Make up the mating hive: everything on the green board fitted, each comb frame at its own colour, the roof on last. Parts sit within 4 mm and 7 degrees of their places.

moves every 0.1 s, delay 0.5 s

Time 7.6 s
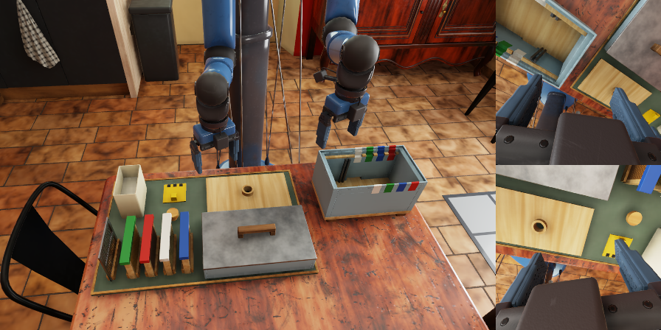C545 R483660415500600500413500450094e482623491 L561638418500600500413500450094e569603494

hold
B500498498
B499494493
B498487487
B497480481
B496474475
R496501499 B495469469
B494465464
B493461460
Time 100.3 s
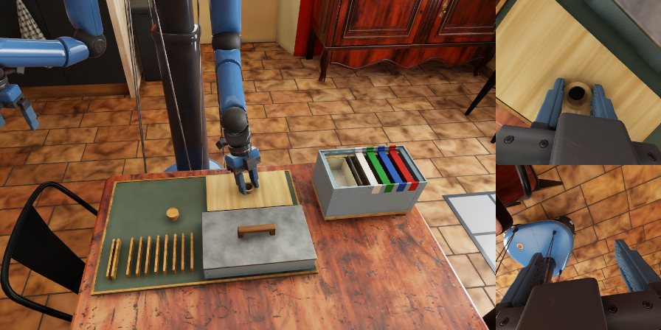C545 R334659450500600500400500508094e377623514 L506695426520594473420500440038e485622520

L518463498
L524475498
L533488499
L541496498
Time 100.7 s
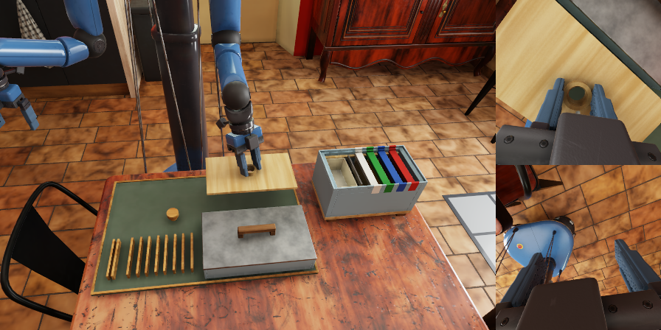C545 R334659450500600500400500508094e377623514 L508672426520594472420499440038e485622521

L547499498
L551499498
L553499498
L553499499
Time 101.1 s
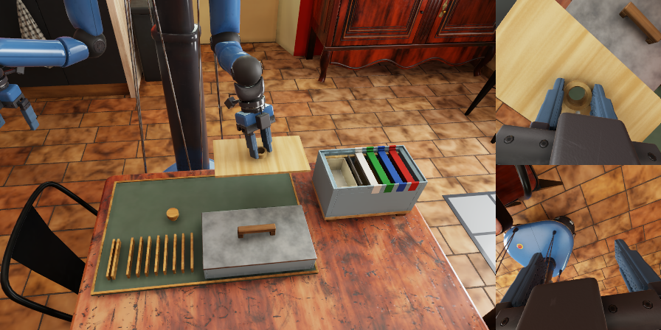C545 R334659450500600500400500508094e377623514 L517658426520594472420499440038e485623516

L552499499
L552499498
L552498498
L552498498
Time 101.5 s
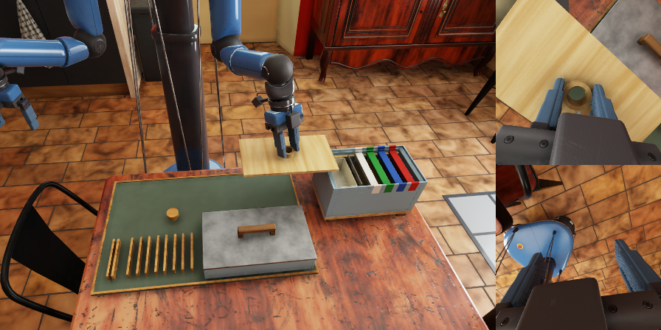C545 R334659450500600500400500508094e377623514 L539658425520594472420499440038e488623506

L552499498
L550499498
L544499499
L535501499500500499500
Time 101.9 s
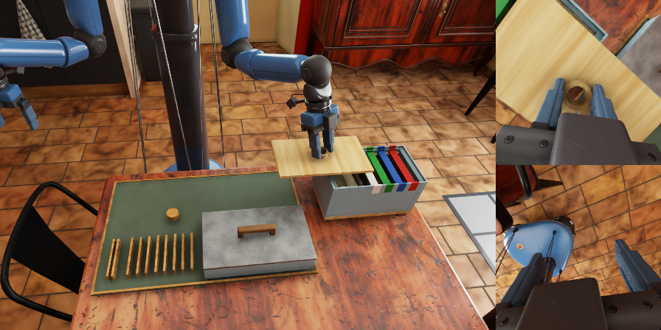C545 R334659450500600500400500508094e377623514 L562658425520594472420499440038e499621496

L523505499
L512507500
L503505500
hold
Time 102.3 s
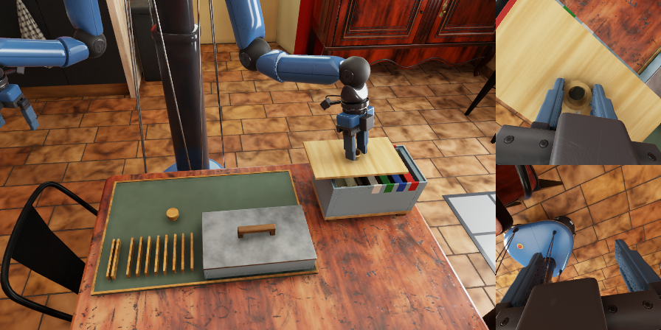C545 R334659450500600500400500508094e377623514 L585658424520594472420499440038e513616489

hold
hold
hold
L500504500
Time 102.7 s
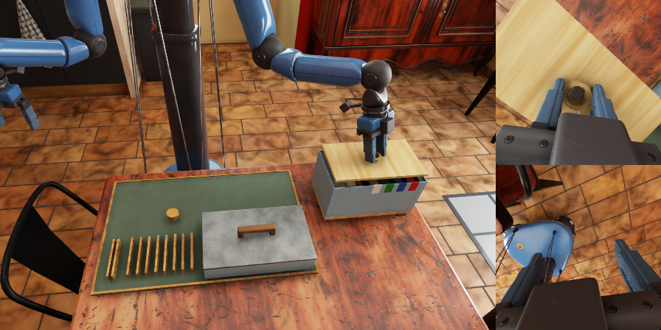C545 R334659450500600500400500508094e377623514 L595661424520594473420500440038e518614487

L500509500
L500509500
L500507500
L500507500
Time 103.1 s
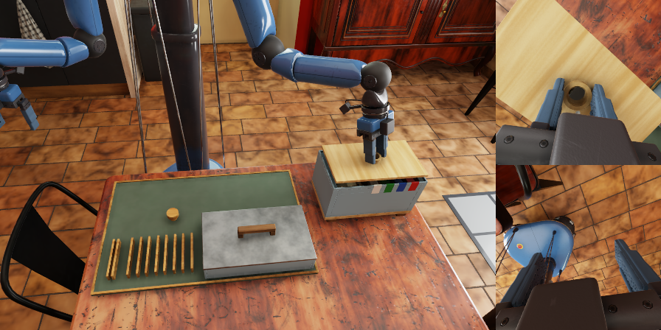C545 R334659450500600500400500508094e377623514 L594661424521594473420500440038e518614487

L500506501
L499503501
hold
hold
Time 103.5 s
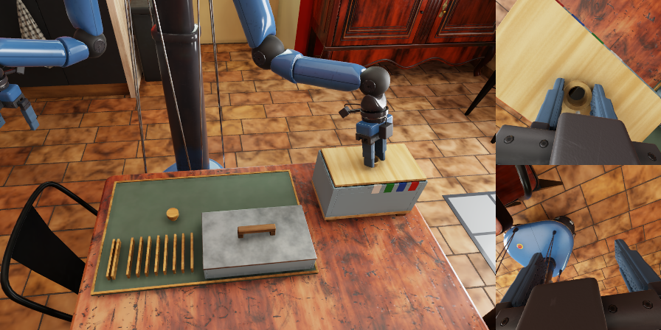C545 R334659450500600500400500508094e377623514 L594665424520594473420500440038e518614487

L500500500500500500512
hold
hold
hold
L500498500
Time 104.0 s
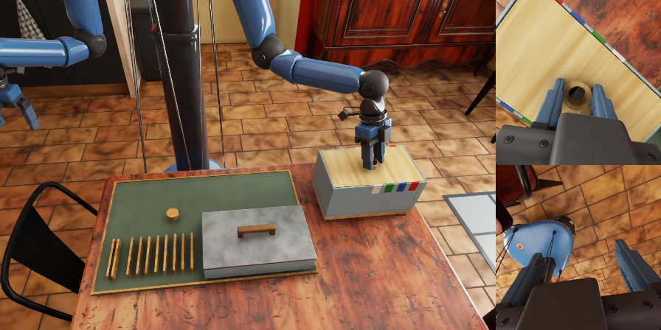C545 R334659450500600500400500508094e377623514 L594667424520594472420500440038e518615487

L500491500
L498483500500500500508
L490480499501501500500
L479483497501503500500
L464492495501504501500
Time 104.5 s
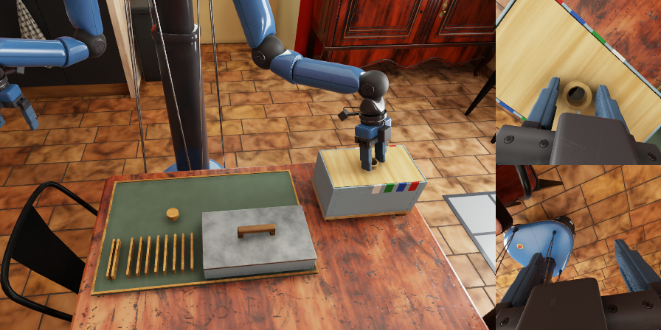C545 R334659450500600500400500508094e377623514 L594667424520594472420500440050e518615487

L452501494502505501500
L447506493502505501500
L447507492501505501500
L448507492501506501500
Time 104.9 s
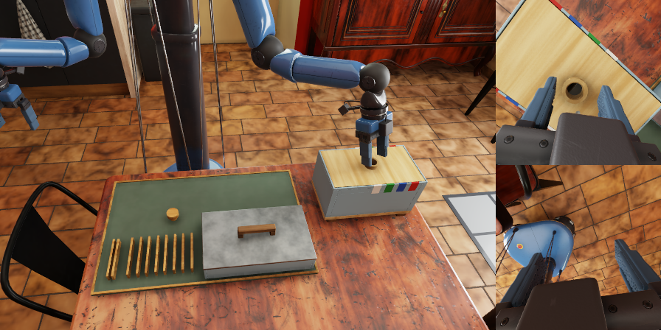C545 R334659450500600500400500508094e377623514 L591660423520594473419500441058e515616487

L448508493502506501500
L448509493502505501500
L448509492501506501500
L448509492501506501500
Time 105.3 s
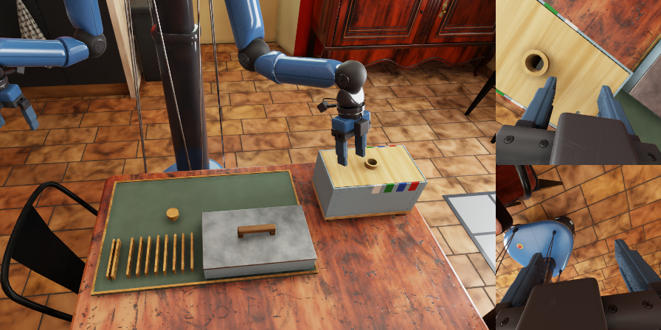C545 R334659450500600500400500508094e377623514 L570660420517595474415501447058e503620492

L448510493502505501500
L448511493502505502500
L449511493501506502500
L449512493501506501500
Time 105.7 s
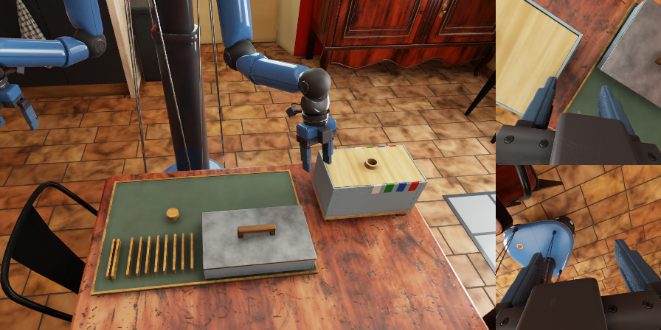C545 R334659450500600500400500508094e377623514 L547664416514596475411501454058e494622498

L449512493502506501500
L448512493502506501500
L449513492501505501500
L449514492501505502500
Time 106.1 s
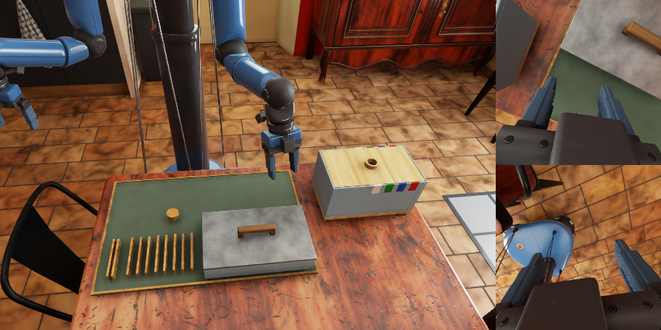C545 R334659450500600500400500508094e377623514 L523668413511597476407501462058e489623502

L449514492502506502500
L449514492502506501500
L449515493502505501500
L449516493501505502500
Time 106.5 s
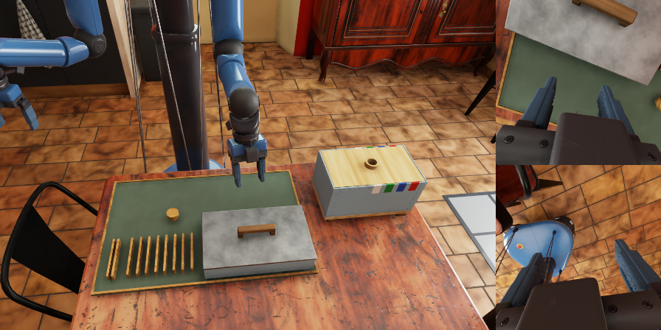C545 R334659450500600500400500508094e377623514 L500674410509597478404502471058e487623502

L450516492501505502500
L455516493502505501500
L462516494501505501500
L474515496
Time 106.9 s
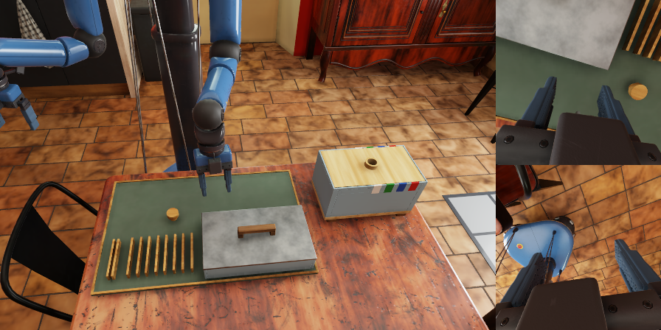C545 R334659450500600500400500508094e377623514 L477681406506598480402501479058e484622496

L486512498500501501500
L494506500
L499501500
hold
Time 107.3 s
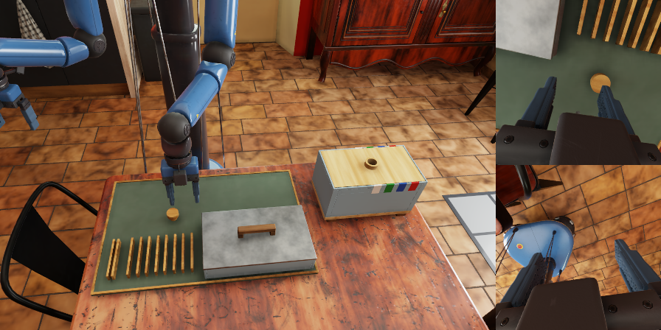C545 R334659450500600500400500508094e377623514 L456688403503598482401501486058e479620488

hold
L501507498
L501515497501500500500
L500516497
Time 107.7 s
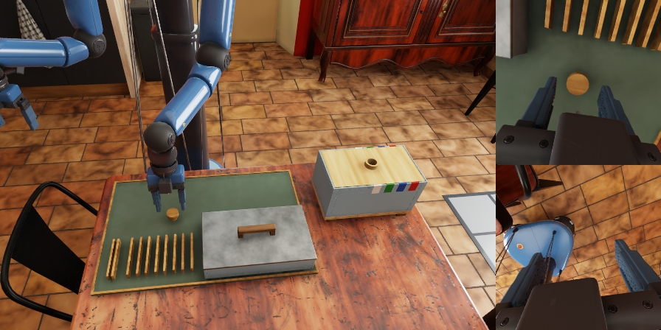C545 R334659450500600500400500508094e377623514 L450693402502598482401500488058e477619486

L500513499
L500507500
hold
L500500500
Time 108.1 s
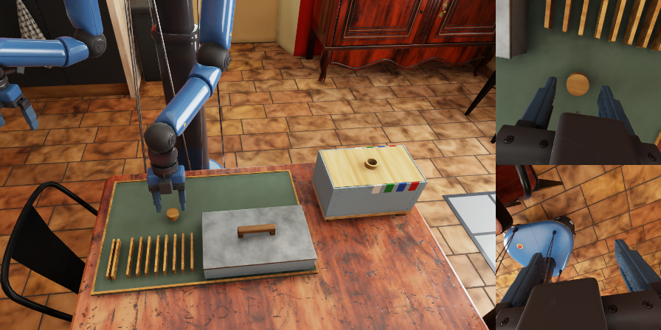C545 R334659450500600500400500508094e377623514 L451695401502598482401500488058e477619484

L500500500500501500460
L500500500500500500460
L500500500500500500460
hold
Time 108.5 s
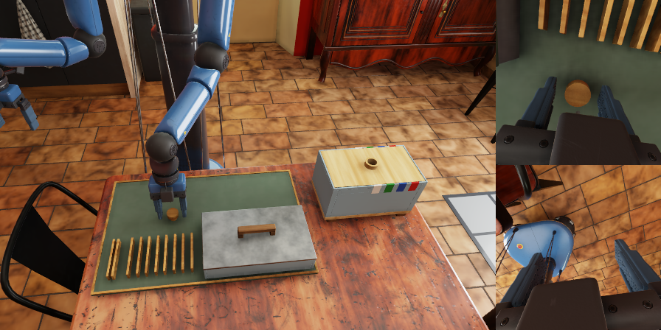C545 R334659450500600500400500508094e377623514 L451700401502599483401500488058e476618482

L500499501500500500460
L500499501500500500462
hold
hold
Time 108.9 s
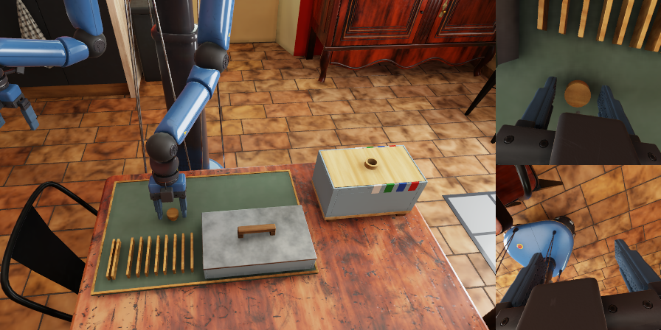C545 R334659450500600500400500508094e377623514 L451700401502599483401500488058e476618482

L500498499
L501490500
L503480500
L510470502
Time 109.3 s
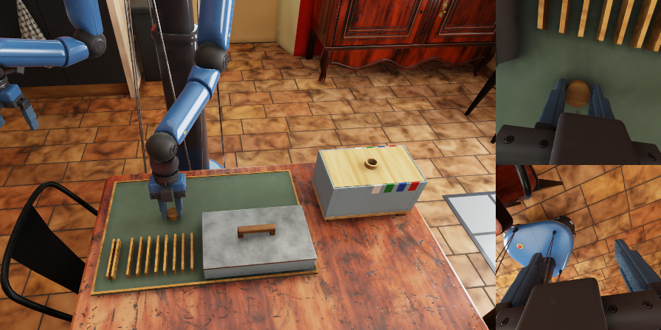C545 R334659450500600500400500508094e377623514 L451700401502599483401500489032e477618482

L520462503
L533465506
L543472507
L549478507
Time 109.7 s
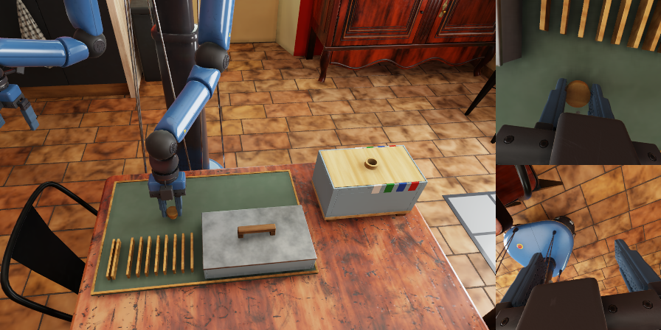C545 R334660450500600500400500508094e377623514 L451695401502599483401500489032e477619484

L551482507
L552485508
L552485508
L552485508
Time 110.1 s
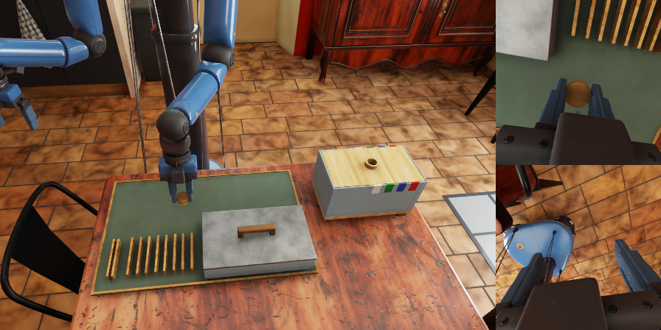C545 R334659450500600500400500508094e377623514 L464680403501598483401500489032e482621491

L552486508
L552487508
L553488507
L553488507
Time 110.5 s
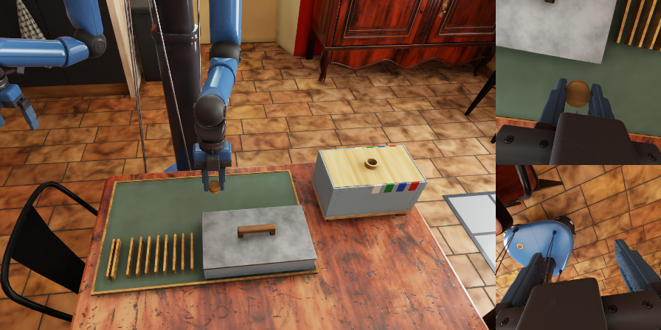C545 R334659450500600500400500508094e377623514 L487673407501599483401499489032e487622497

L553489508
L552489507
L553489508
L553490508
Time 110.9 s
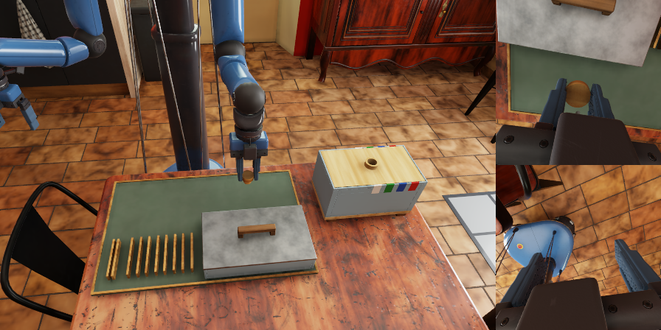C545 R334659450500600500400500508094e377623514 L510667411501598483401499489032e490622497

L553491508500499500500
L553491508
L553491508
L553492507500500499500
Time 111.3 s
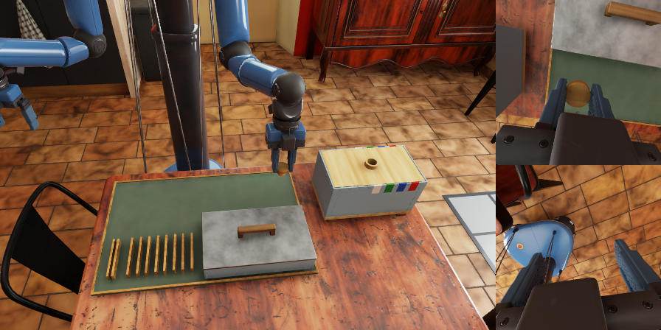C545 R334659450500600500400500508094e377623514 L534662414501598483401499489032e496621493

L553493507
L552493508
L551494508
L545496507
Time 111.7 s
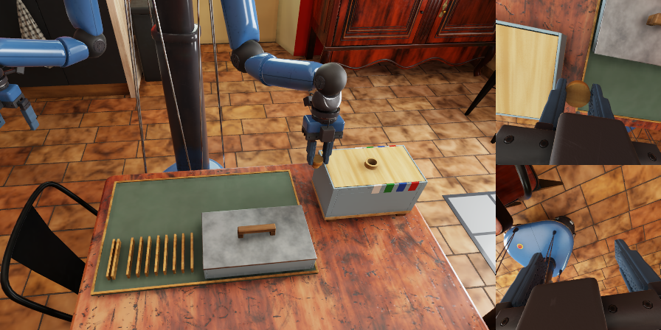C545 R334659450500600500400500508094e377623514 L558658418501598483401499488032e506618487

L537499506
L525503504
L514506502
L505504501
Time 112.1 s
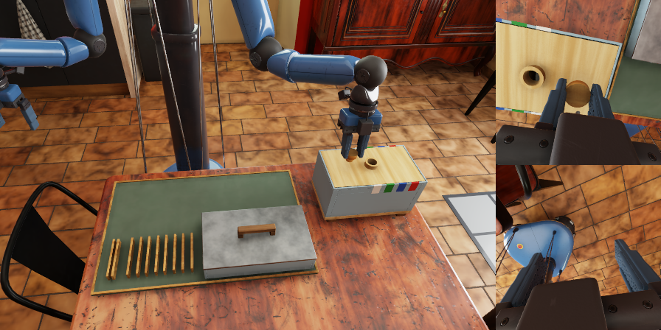C545 R334659450500600500400500508094e377623514 L581655422501598483401499488032e520612482

L501501500
hold
hold
L499504500
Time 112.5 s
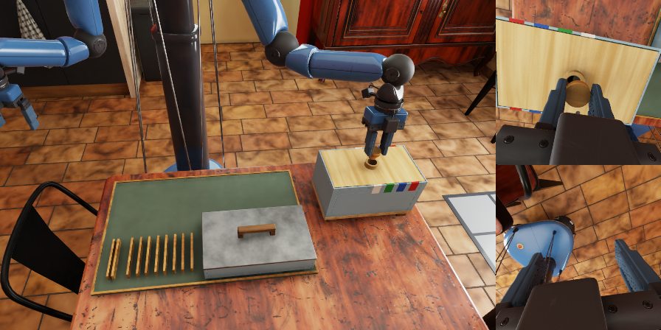C545 R334659450500600500400500508094e377623514 L593656424502598483401499488032e527608480

L499508501
L500510501
L500510500
L500510500
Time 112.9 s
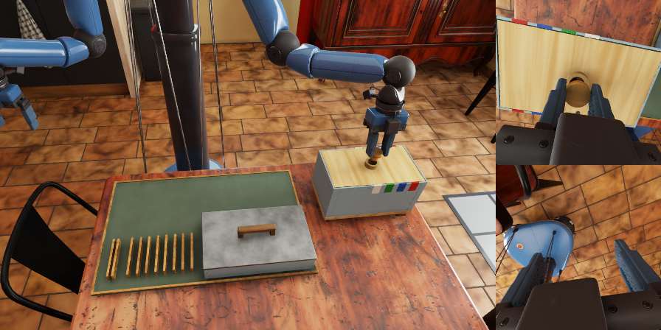C545 R334659450500600500400500508094e377623514 L593657424502598483401500488032e528608480

L500511500
L500515500
L500519500
L500521500
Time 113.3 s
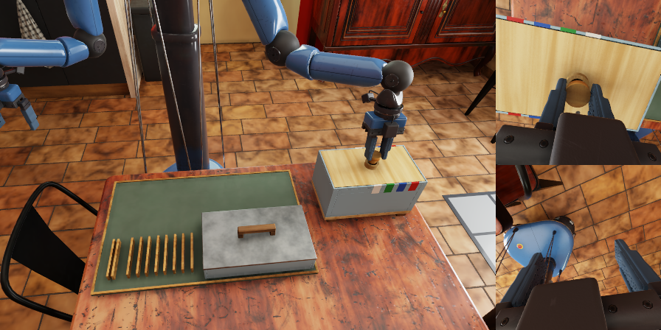C545 R334659450500600500400500508094e377623514 L593661424502598483401500488032e527608481

L500519500
L499516501
L499515501
hold
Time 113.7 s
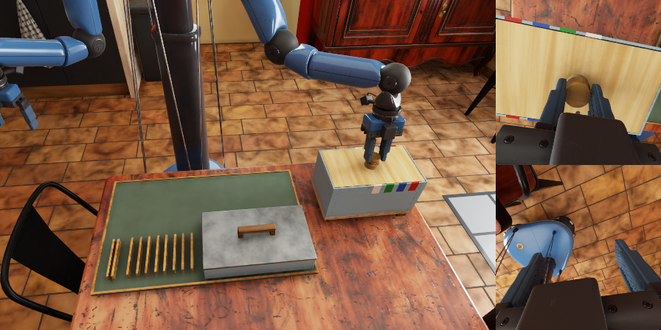C545 R333660450500600500400500508094e377623514 L593662424503598482401501488032e527608480

hold
hold
L499508501
L499502501501500501513
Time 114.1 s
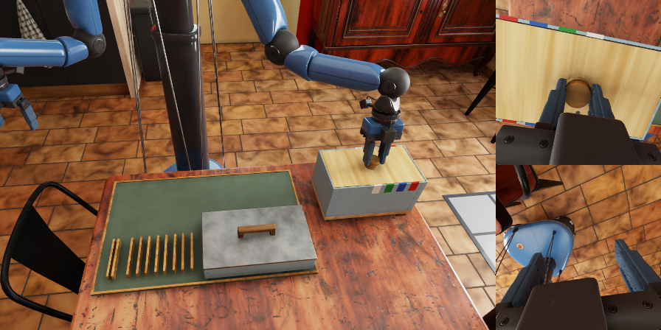C545 R333660450500600500400500508094e377623514 L593664424503598482401501488032e527608480

L499501501
hold
hold
hold
hold
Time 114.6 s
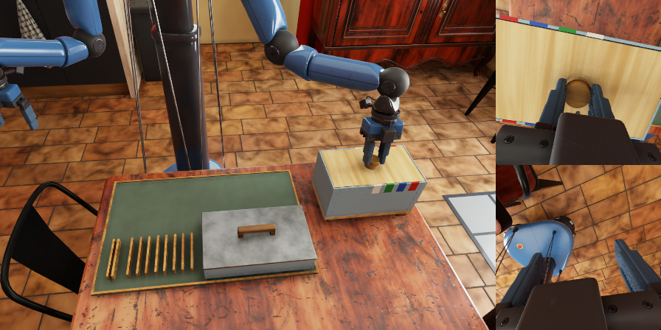C545 R333660450500600500400500508094e377623514 L593664424503598482401501488032e527609481

L501498499
L501491499
L499483500500499500497
L494480498500497500500
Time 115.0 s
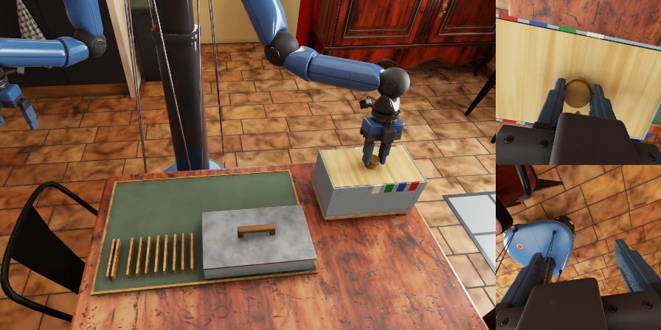C545 R334659450500600500400500508094e377623514 L593665424502598482401500488045e527609481

L488482494499494499500
L480492489499490498500
L472502485499486498500
L468507483498483498500
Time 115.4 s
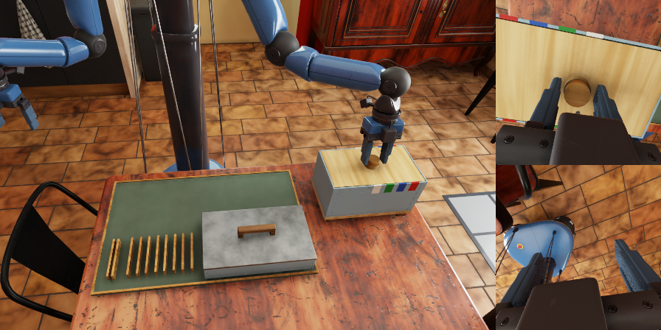C545 R334659450500600500400500508094e377623514 L593662424502598482401500488045e527608481

L467507482498482498500
L467508483498483498500
L468508483497483497500
L468508483497482497500
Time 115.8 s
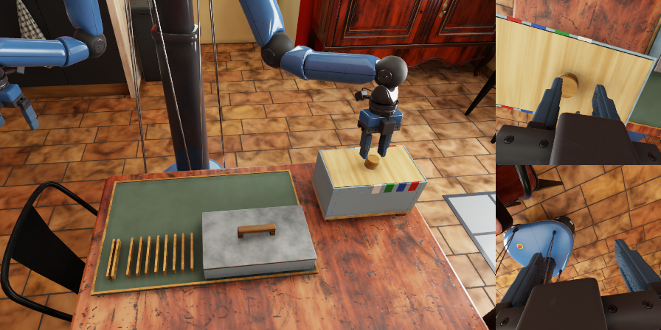C545 R334659450500600500400500508094e377623514 L587656421506598482403502476042e520612481

L467507483498482498500
L466508483498483498500
L467508483498483498500
L467508484498482498500
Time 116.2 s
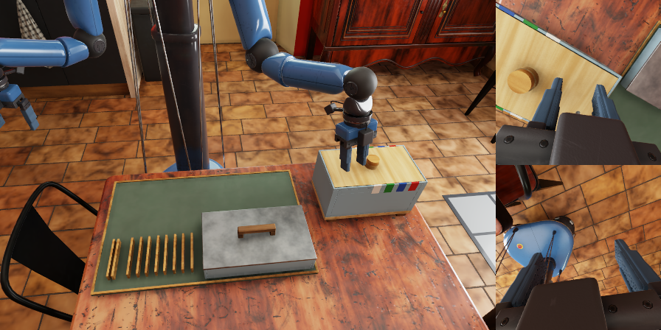C545 R334659450500600500400500508094e377623514 L572660412515597482413504451042e509616482

L467508483498482497500
L467508483498482497500
L467507483497482498500
L466507484497483498500
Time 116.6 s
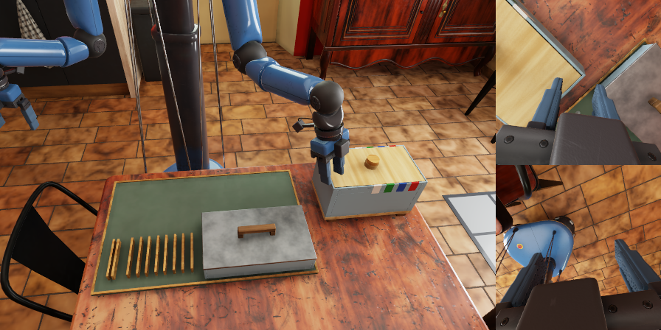C545 R334659450500600500400500508094e377623514 L557663404524596484430506429042e502617482

L467507484498483498500
L466507483498482498500
L466507483497482498500
L466508484498482498500
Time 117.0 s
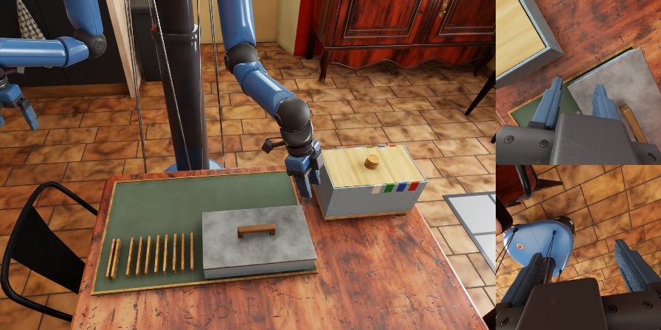C545 R334659450500600500400500508094e377623514 L542667397532594489453506412042e497617478

L467508485498483498500
L470507486498484498500
L473508488498486498500
L481510491498490499500
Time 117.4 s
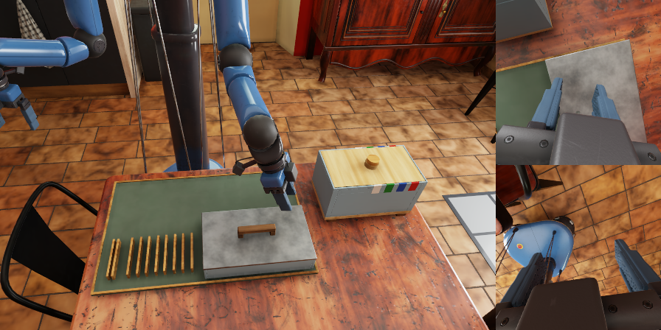C545 R334659450500600500400500508094e377623514 L527670389538592495478504402042e492614470

L489511495499494500500
L496506498
L499501500
hold
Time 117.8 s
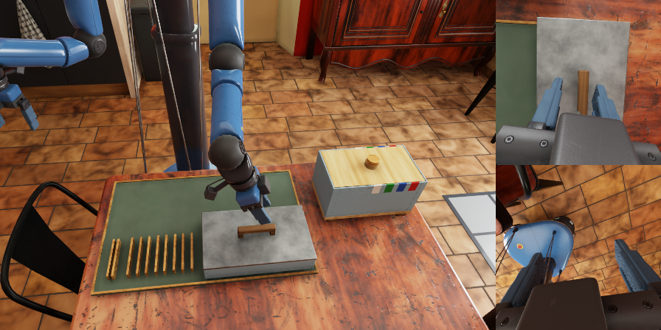C545 R334659450500600500400500508094e377623514 L513674382542591503504502400042e487607458

hold
L504505500
L508511501
L508516501
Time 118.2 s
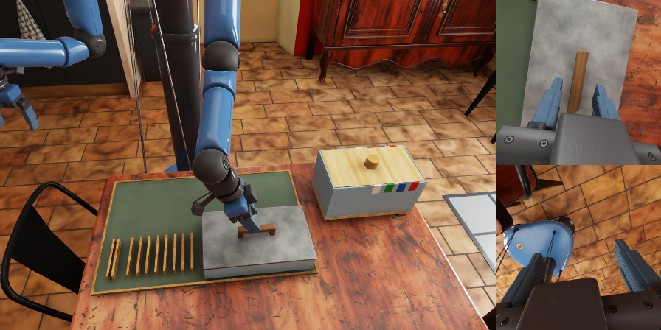C545 R334659450500600500400500508094e377623514 L509677380542591505512500401042e486605455

L505519500
L503516500
L501511500
L500505500
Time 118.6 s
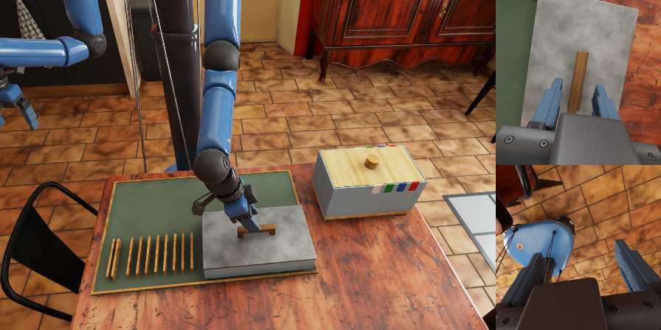C545 R334659450500600500400500508094e377623514 L510679380542591505512500401042e486604454

hold
hold
L500499500500500500460
L500500500500500500460
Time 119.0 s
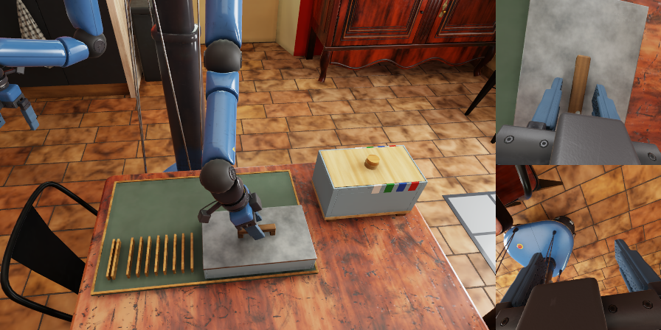C545 R334659450500600500400500508094e377623514 L512687381542591505512501401042e487602451

L500500500500500500460
L500500500500500500466
hold
hold
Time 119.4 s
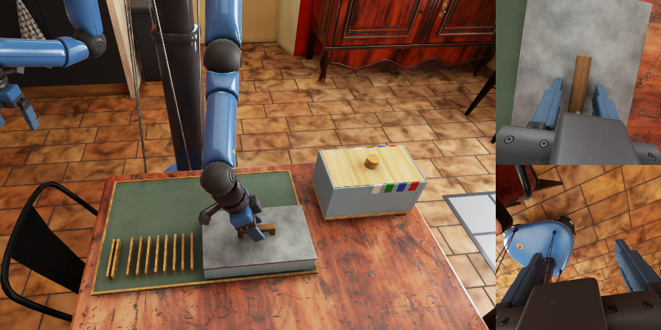C545 R334659450500600500400500508094e377623514 L512687381542591505512500401042e487601451

L500498500
L500490500
L500480500
L500465500
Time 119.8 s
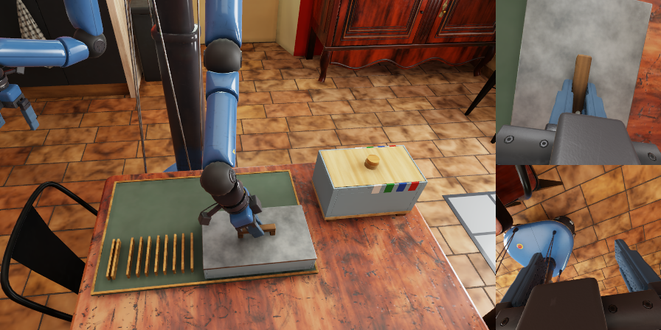C545 R334659450500600500400500508094e377623514 L512687380542591505512500401018e487601450

L501452501
L502446501
L503446502
L505447503
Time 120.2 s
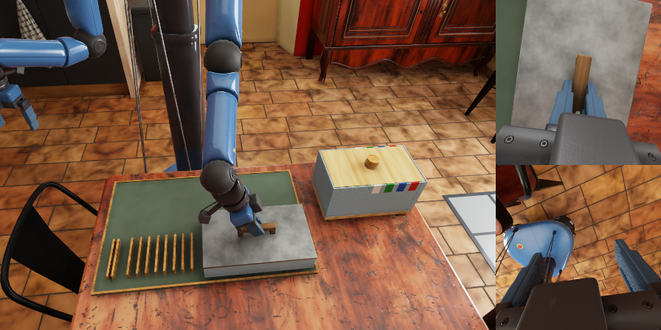C545 R334660450500600500400500508094e377623514 L512684380542591505512501401018e487604453

L508447504
L512451506
L517459508
L522472512
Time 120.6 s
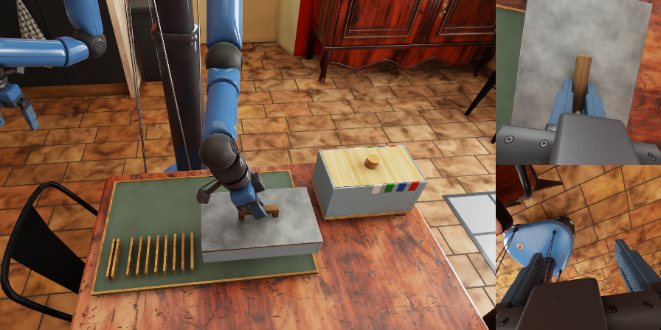C545 R334659450500600500400500508094e377623514 L513662381541591505511500401018e487607458

L527485515
L535494519
L542498522
L545498524
